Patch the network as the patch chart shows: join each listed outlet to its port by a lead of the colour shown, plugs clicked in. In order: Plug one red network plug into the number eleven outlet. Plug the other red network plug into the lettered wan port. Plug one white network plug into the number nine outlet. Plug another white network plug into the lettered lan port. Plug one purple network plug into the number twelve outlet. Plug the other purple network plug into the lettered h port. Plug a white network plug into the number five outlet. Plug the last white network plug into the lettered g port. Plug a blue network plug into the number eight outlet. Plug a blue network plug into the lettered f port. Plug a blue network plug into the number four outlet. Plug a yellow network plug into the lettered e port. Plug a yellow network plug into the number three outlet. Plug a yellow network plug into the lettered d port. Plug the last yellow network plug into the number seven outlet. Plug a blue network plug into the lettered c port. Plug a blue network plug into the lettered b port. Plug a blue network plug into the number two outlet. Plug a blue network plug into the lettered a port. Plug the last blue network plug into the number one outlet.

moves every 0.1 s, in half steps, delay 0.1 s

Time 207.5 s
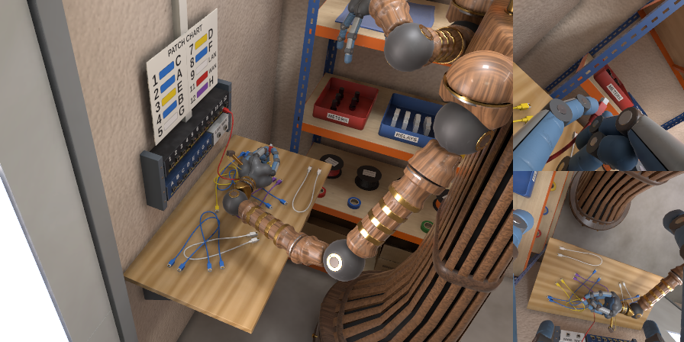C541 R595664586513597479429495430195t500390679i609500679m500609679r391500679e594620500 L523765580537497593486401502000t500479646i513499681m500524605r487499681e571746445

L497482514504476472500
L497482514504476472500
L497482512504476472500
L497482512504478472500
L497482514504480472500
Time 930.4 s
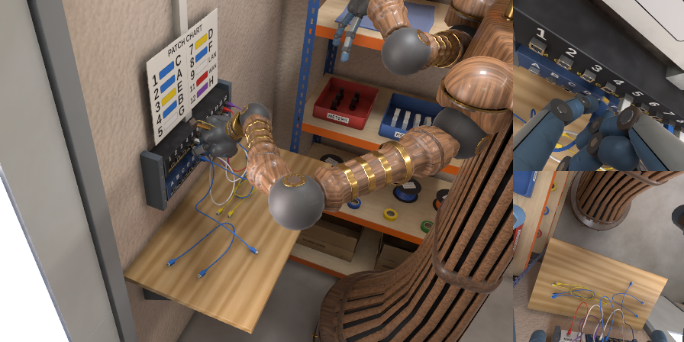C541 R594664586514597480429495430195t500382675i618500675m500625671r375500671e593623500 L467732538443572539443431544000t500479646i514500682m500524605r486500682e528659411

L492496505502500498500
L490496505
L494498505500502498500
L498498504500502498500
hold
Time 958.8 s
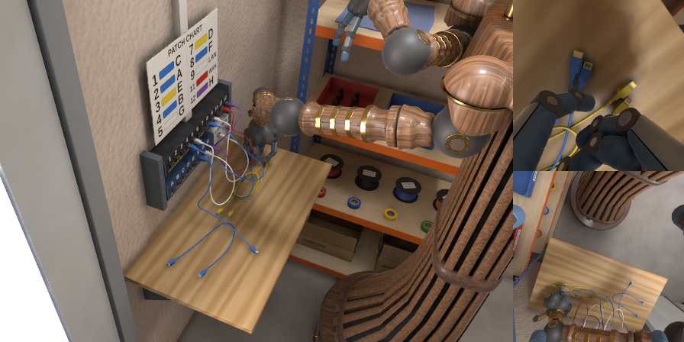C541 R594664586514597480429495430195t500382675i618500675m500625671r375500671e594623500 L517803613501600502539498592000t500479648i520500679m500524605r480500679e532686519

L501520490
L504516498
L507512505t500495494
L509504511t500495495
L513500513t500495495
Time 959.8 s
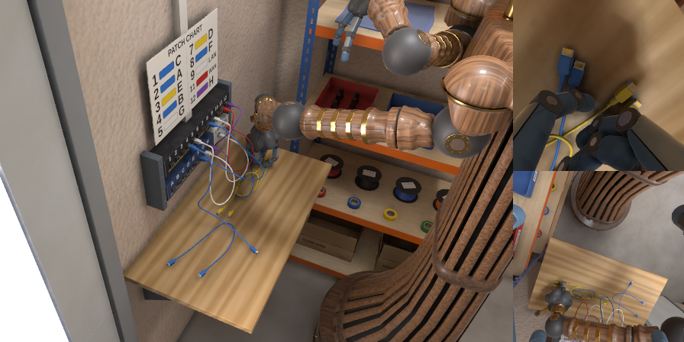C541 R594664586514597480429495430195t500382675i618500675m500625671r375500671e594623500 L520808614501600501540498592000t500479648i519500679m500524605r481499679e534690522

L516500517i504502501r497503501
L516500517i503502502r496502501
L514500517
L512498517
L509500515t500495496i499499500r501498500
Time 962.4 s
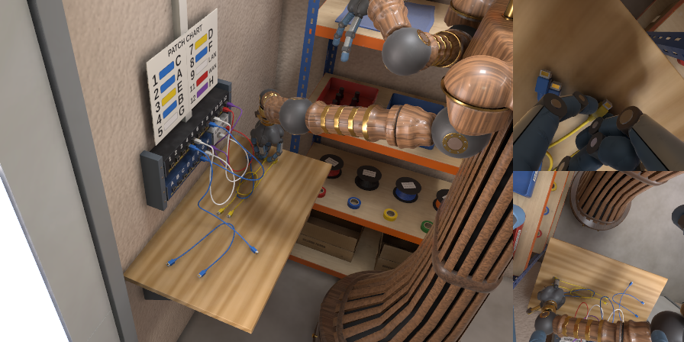C541 R594664586514597480429495430195t500382675i618500675m500625671r375500671e594623500 L524808622501600501540498592000t500479647i515500678m500525604r483500678e540691529

Lt500495495r508501499
Lt500495492
Lt500495492r508501499
Lt500495492r509501497
Lr512502495
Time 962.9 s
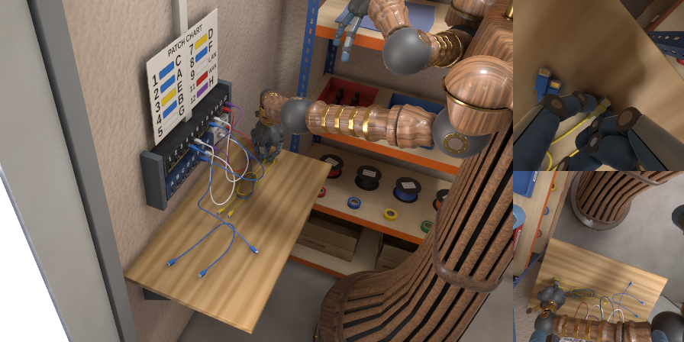C541 R595664586514597480429495430195t500382675i618500675m500625671r375500671e594623500 L524807622501600501540498592000t500479646i517500680m500524605r488500681e540691529

Lr513502492
Lt500495494r510502493
Lt500495495r507502495
Lt500495495r507501495
Lt500495496r509500494
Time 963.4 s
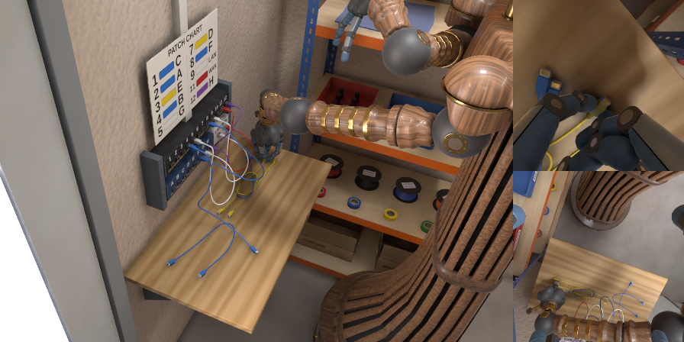C541 R594664586514597480429495430195t500382675i618500675m500625671r375500671e594623500 L524808622501600501540498592000t500479647i517500680m500525604r488501680e540691529

Lt500495495r511500494
Lt500495492r513499493
L502500500
hold
L502500498
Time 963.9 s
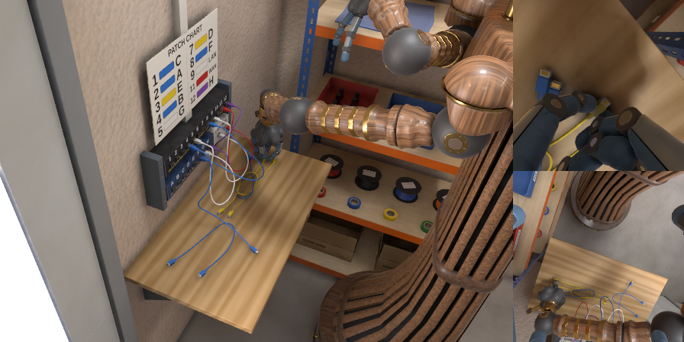C541 R594664586514597480429495430195t500382675i618500675m500625671r375500671e594623500 L524808622501600501540498592000t500479646i517500680m500524605r489500679e540691529

hold
hold
Lt500495495i492500499r502500500
L502500500t500495496r503501499
Lt500495496r505501498
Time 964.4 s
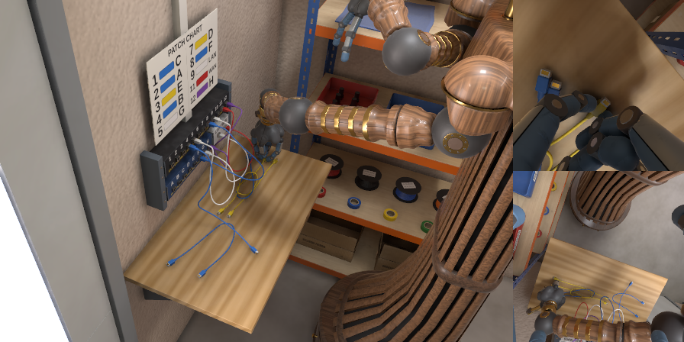C541 R594664586514597480429495430195t500382675i618500675m500625671r375500671e594623500 L524807622501600502540498592000t500479647i516500681m500525604r487500681e539690529

Lr509501495
L504502498t500495492r512501493
Lr514501492
Lt500495492r516501491
hold
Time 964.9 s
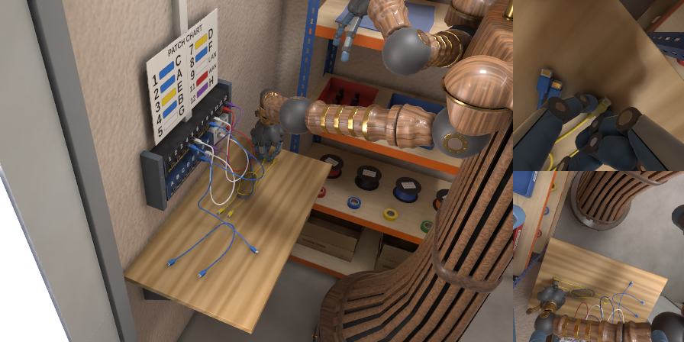C541 R594664586514597480429495430195t500382675i618500675m500625671r375500671e594623500 L524807622501600502540498592000t500479646i515500682m500524605r487500680e539690529

hold
hold
hold
L502502500
L502500500
hold
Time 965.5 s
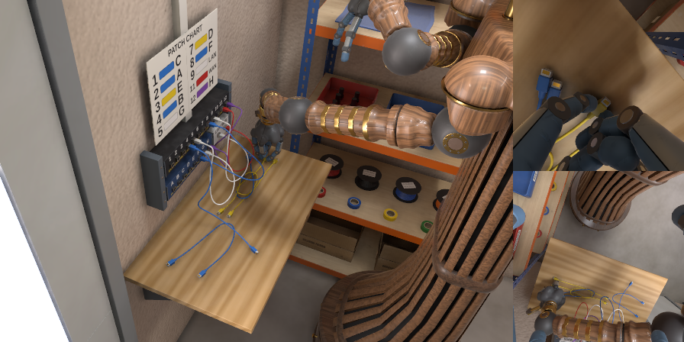C541 R594664586514597480429495430195t500382675i618500675m500625671r375500671e594623500 L524807622501600502540498592000t500479646i516500682m500525604r488501680e539690529

hold
Lt500495493r502499499
Li489500494r503499498
Lr504499497
Lt500495494r508499495
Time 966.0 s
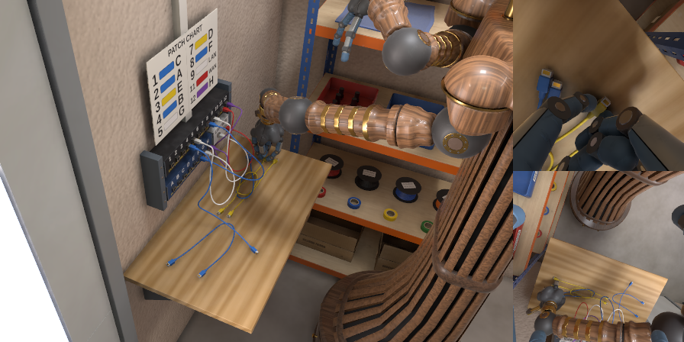C541 R594664586514597480429495430195t500382675i618500675m500625671r375500671e594623500 L524807622501600502540498592000t500479645i516500682m500524605r487500681e539690529

Lt500495495r513499493
Lt500495495i491500495r516499491
Lt500495496i490500495
hold
hold
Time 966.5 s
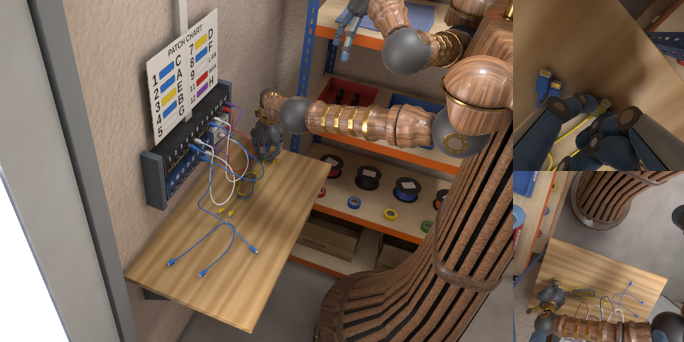C541 R594664586514597480429495430195t500382675i618500675m500625671r375500671e594623500 L524807622501600501540498592000t500479647i515500681m500525604r487499680e539690529

hold
L502498498
L502494498
L504492502
L505490506
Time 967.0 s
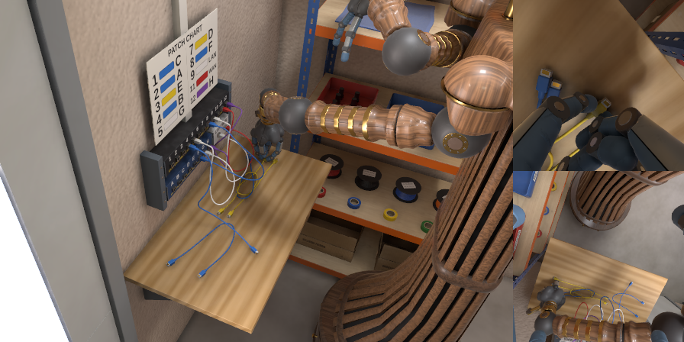C541 R594664586514597480429495430195t500382675i618500675m500625671r375500671e594623500 L524807622501600501540498592000t500479648i516500682m500524605r488499679e539690529

L505490506
L504490504
hold
hold
hold
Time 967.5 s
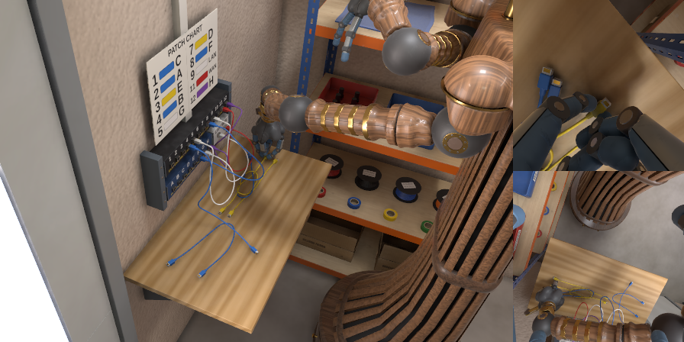C541 R594664586514597480429495430195t500382675i618500675m500625671r375500671e594623500 L525805623501600501540498592000t500479648i516500682m500524604r489499679e539689530

L502494500
L502488500
L506484497502500504500
L514486495505500508500
L525492492505500512500
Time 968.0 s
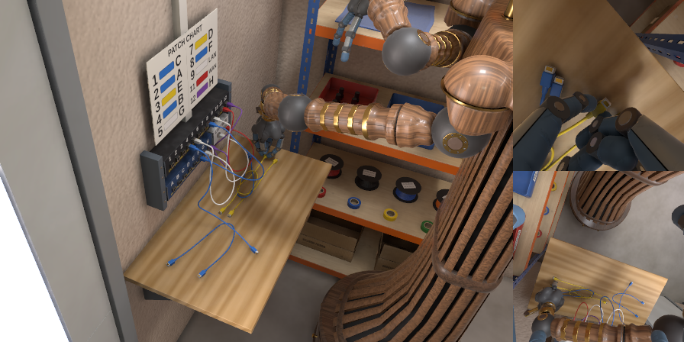C541 R594664586514597480429495430195t500382675i618500675m500625671r375500671e594623500 L525803623500600502540498592000t500479648i516500682m500524605r489499679e538687529

L533494491507500515500
L535496491510500517500
L535500489510500517500
L529500489507500513500
L522500494505500510500
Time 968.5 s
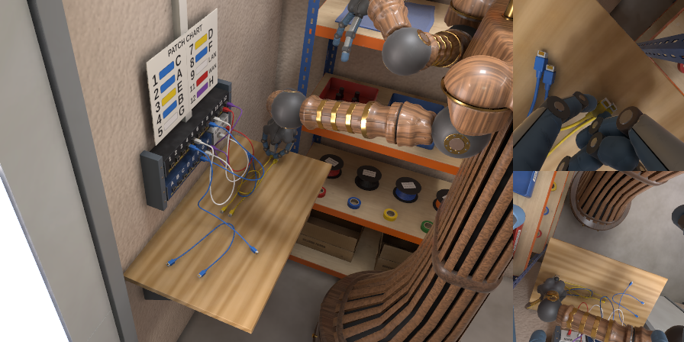C541 R594664586514597480429495430195t500382675i618500675m500625671r375500671e594623500 L531802622487599509540497591000t500479648i517500682m500524604r489498679e533682524

L512498497
hold
hold
hold
hold
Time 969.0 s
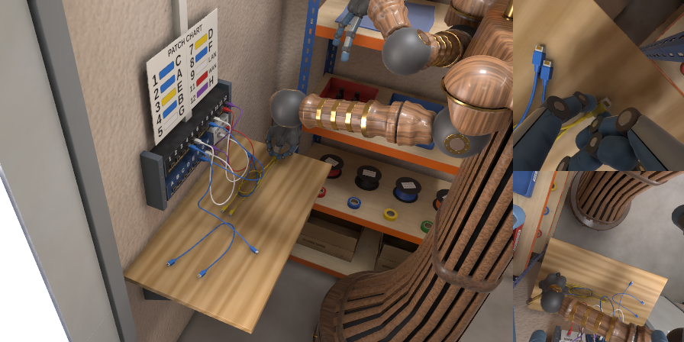C541 R594664586514597480429495430195t500382675i618500675m500625671r375500671e594623500 L535802621481597512541497591000t500479648i517500682m500524605r489498679e533681524

hold
L504500500
L506502501
L506504501
L506504501
L504504500
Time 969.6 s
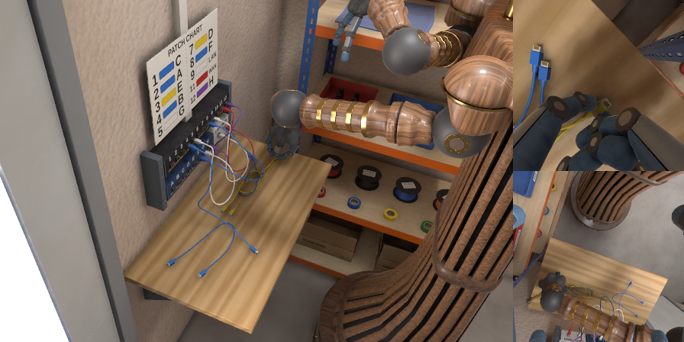C541 R594664586514597480429495430195t500382675i618500675m500625671r375500671e594623500 L535803621481597512541497591000t500479648i517500682m500524605r489498679e533681524

L502504500
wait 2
L502498498
hold
Li508500501r492500501
Lt500495495
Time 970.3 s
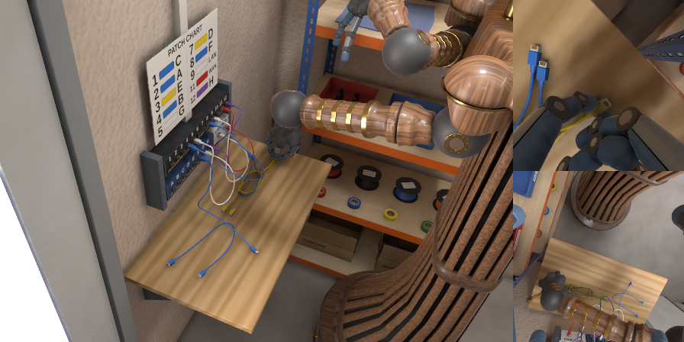C541 R594664586514597480429495430195t500382675i618500675m500625671r375500671e594623500 L536804621481597512541497591000t500479648i517500682m500524605r489498679e533682524

Li508500501
Li503500499r495500500
Lt500495492i496500497r499501500
Li493500496r501501499
Lt500495492
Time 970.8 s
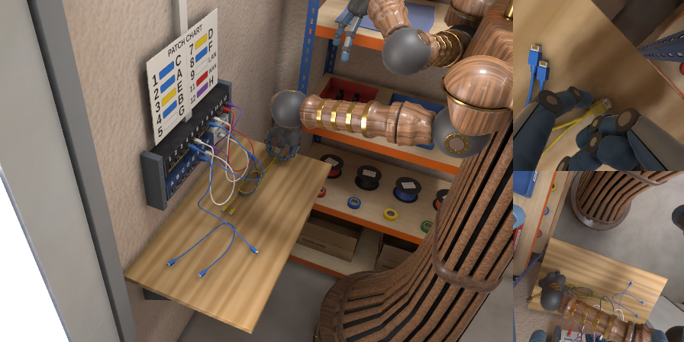C541 R594664586514597480429495430195t500382675i618500675m500625671r375500671e594623500 L536804621481597512541497591000t500479648i523500681m500524605r481498679e533682524

Lt500495493
Lr501501500
Lt500495494
hold
Lt500495495
Lt500495495
hold
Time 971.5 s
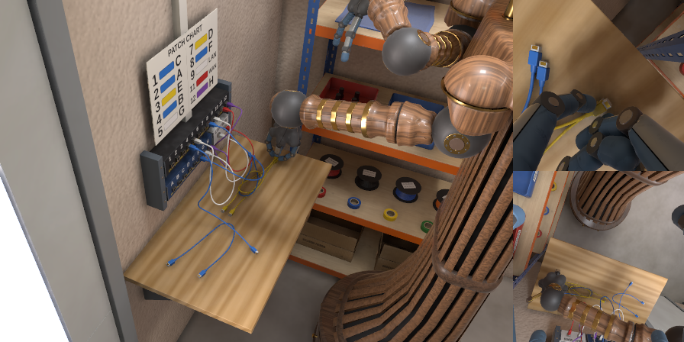C541 R594664586514597480429495430195t500382675i618500675m500625671r375500671e594623500 L536804621481597512541497591000t500479648i518500679m500524605r483500679e533682524

L500500498504502496500t500495492
L500500498509504491500
L498500496513506487500t500495492
L497500494517510482500
L495502494519510482500t500495494
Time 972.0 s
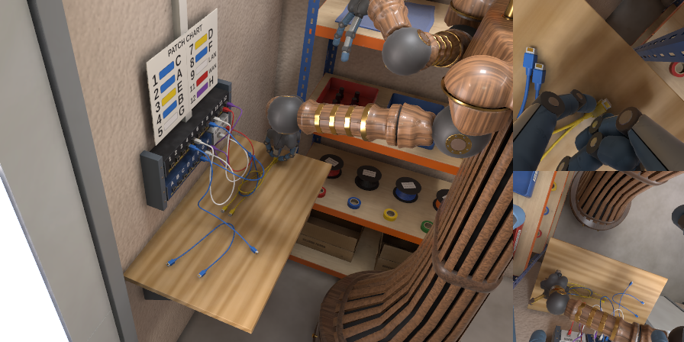C541 R594664586513597480429495430195t500382675i618500675m500625671r375500671e594623500 L535804621489598519543487589000t500479646i518500679m500524605r483500679e531683519

L495502494519508482500t500495495
L498502496518510480500t500495495
L496502496518510480500t500495495
L496504496518510480500t500495496
L496502496518510480500t500495495
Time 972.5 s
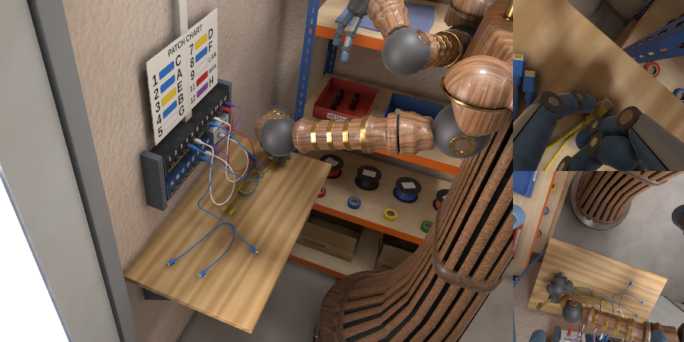C541 R594664586514597480429495430195t500382675i618500675m500625671r375500671e594623500 L535805620507594534547467582000t500479648i518500679m500524604r483500679e526690504

L496504496518508480500t500495492
L496504496518508480500t500495492
L498502498519508482500t500495492
L498502498519508482500
L498502496515508485500
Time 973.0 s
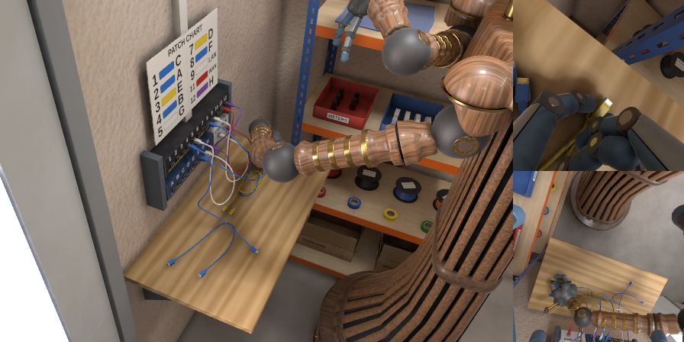C541 R594664586514597480429495430195t500382675i618500675m500625671r375500671e594623500 L534806620529582549545443569000t500479646i518500679m500524605r483500679e528704492

L500502498511506489500t500495494
Lt500495495
Lt500495495
Lt500495496
Lt500495495
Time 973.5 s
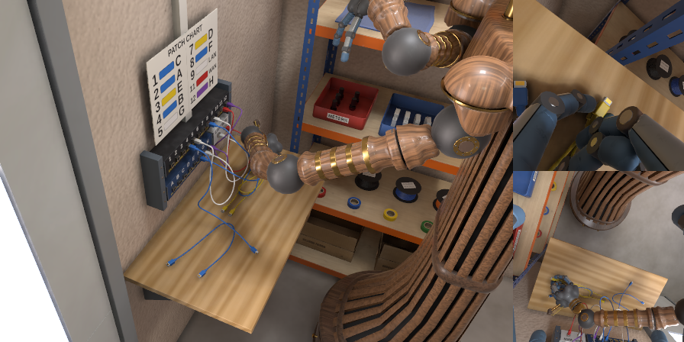C541 R594664586514597480429495430195t500382675i618500675m500625671r375500671e594623500 L533806620536576554543436563000t500479648i518500679m500524604r483500679e532711489

Lt500495492
Lt500495492
Lt500495492
hold
L502500502
Lt500495494
Lt500495495
Lt500495496
Lt500495496
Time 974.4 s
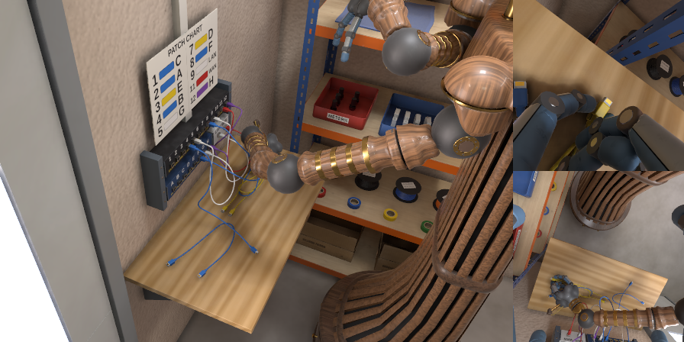C541 R594664586514597480429495430195t500382675i618500675m500625671r375500671e594623500 L533806620536577553543436563000t500479647i518500679m500525604r483500679e532711489

Li492500499r508500499
Lt500495492
Li492500499r508500499
Lt500495492i492500499r508500499
hold
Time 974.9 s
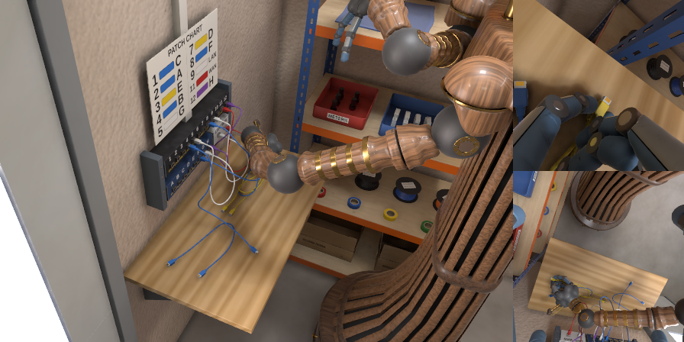C541 R594664586514597480429495430195t500382675i618500675m500625671r375500671e594623500 L533806620536577554543436563000t500479647i515500680m500524605r485500680e532711489

Li492499498r509499497
Lt500495494i488499495r514499493
Lt500495495i485498492r516498491
Lt500495495i484498491
hold
hold
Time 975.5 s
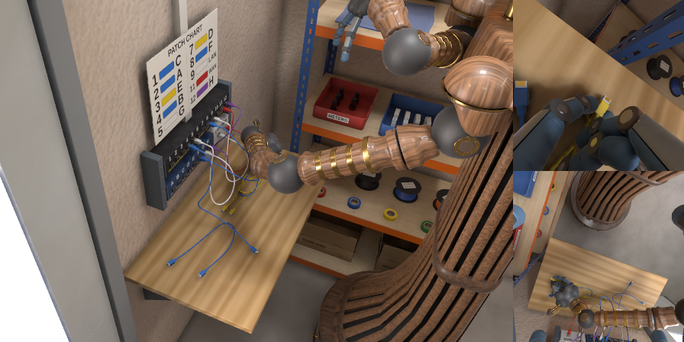C541 R594664586514597480429495430195t500382675i618500675m500625671r375500671e594623500 L533806620536576554543436563000t500479648i514500682m500524604r486500682e532711489

Lt500495492i495500496
Lt500495492
L506498501i493501495
L512494501498498500500i486501492
L518490500498496502500i483501491r512499493
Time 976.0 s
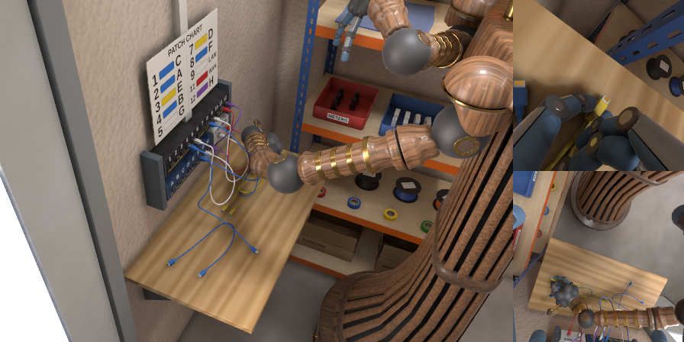C541 R594664586514597480429495430195t500382675i618500675m500625671r375500671e594623500 L534806620536577553543436564000t500479646i517500682m500524605r489499680e532711489

L524482502496496502500r512500493
L530472501494494503500
L534464501496494504500
L530456499496494504500
L522448498496494504500
